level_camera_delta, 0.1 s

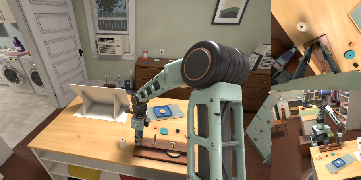R 21 607 465, 0 100 0, 37 0 93, 38. Base. Camera 685, 0 52 85, 100 0 0

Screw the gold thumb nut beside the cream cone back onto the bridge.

R500500500500450501500
